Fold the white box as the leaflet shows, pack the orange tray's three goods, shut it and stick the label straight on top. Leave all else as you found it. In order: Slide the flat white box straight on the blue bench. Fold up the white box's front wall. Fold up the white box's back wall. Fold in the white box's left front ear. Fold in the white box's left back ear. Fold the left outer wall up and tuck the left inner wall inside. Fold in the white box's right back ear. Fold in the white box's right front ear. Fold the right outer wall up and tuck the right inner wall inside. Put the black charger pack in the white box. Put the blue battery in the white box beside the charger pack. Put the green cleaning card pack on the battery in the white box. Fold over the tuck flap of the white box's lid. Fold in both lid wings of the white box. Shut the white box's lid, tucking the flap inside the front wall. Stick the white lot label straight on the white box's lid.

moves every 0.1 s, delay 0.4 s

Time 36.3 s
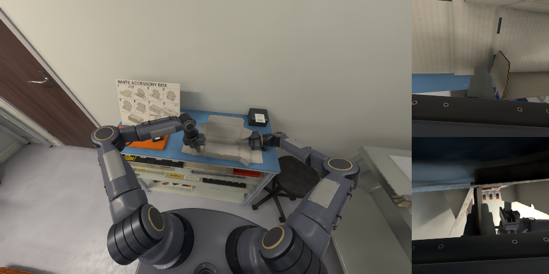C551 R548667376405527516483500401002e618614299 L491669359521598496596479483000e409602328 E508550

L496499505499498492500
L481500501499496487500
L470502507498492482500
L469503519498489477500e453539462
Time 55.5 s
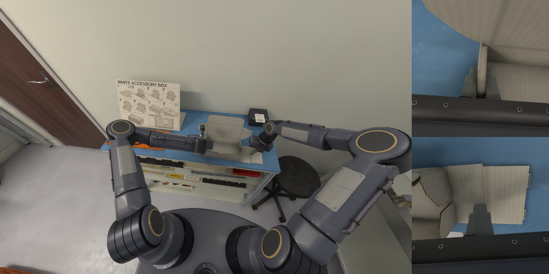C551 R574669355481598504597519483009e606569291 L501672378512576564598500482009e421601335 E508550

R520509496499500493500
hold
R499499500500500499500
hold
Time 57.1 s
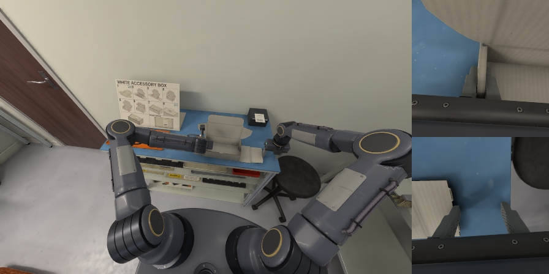C551 R594671353498600501598503482065e607568289 L501672378511576564598500482009e421601335 E508550

R458479516520508529500e528523475
R454488517520510527500
R454496517519512525500
R457501514515512520500
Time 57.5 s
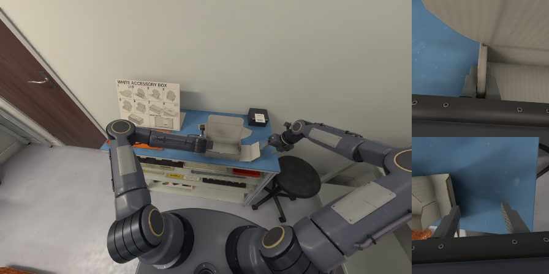C551 R583660357459588522588545484066e618571276 L501672379511576564599500483009e421601335 E508550

R461502511512511515500
R468502507509509509500
R474504504507507503500
R475508503505506498500
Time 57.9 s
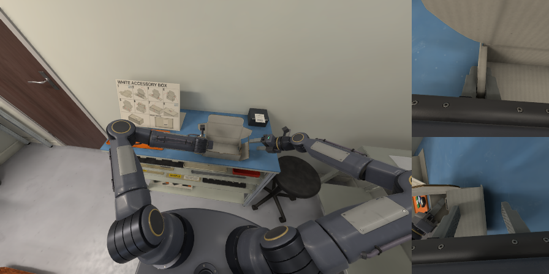C551 R567657363439564548567573487066e626582271 L501673378511577563599500483009e421601335 E508550

R478511503502505491500
R484513501499502483500
R490512501497501477500
R495512500496500475500e432439535
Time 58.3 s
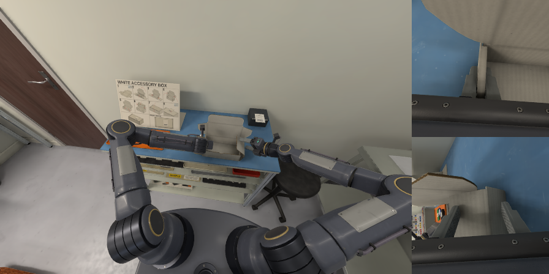C551 R554659367440550562557581490066e630593273 L501672379511576564598500482009e421601335 E508550

R498511501496500475500e426447530
R501512500495500476500e425459525
R504509500495500475500e418464520
R506507499495500474500e413471514
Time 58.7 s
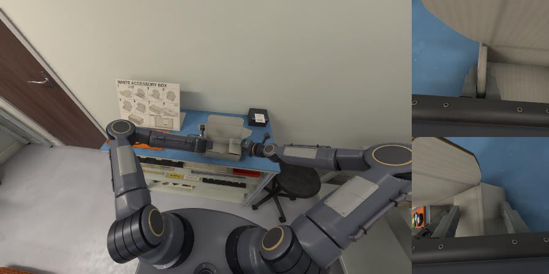C551 R548665368460567563578561486066e608570290 L501672378511577563598500482009e421601335 E508550

R508505499496500474500e408478509
R508504499496500475500e402488504
R508501499496500478500e407497499
R505499500497500487500
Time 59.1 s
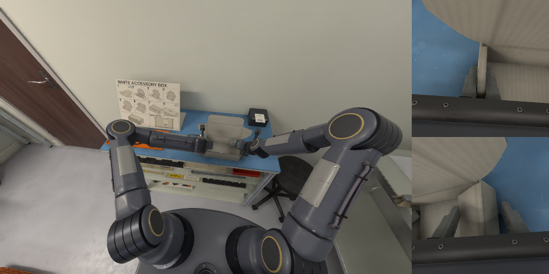C551 R549669368482579558593534483066e585558297 L501672378511577563598500482009e421601335 E508550

hold
R502500499500501499500
hold
R501500499
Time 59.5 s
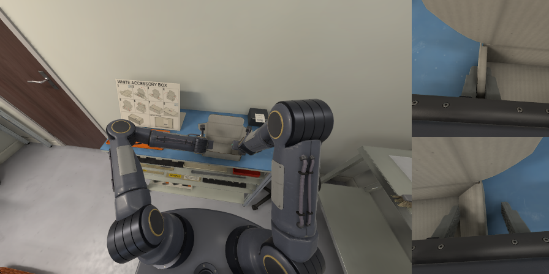C551 R552669367509584554598501483066e545551298 L502672378512576564598500483009e422601335 E508550

R501501499500500500460
R501503499500500500460
R501505499500500500460
R501506499
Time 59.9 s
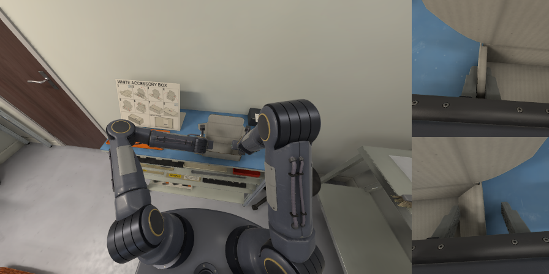C551 R552669367510584554598500482066e543552298 L501672378512576564598500482009e421601335 E508550

R501504500500500500460
R503504500500500500464
hold
hold
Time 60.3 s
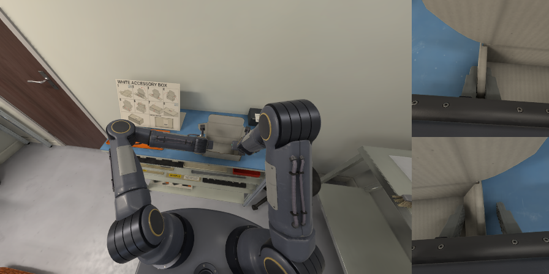C551 R552671367510584554598500482043e544552299 L501672378512576563598500482009e421601335 E508550

R504505499
hold
hold
hold
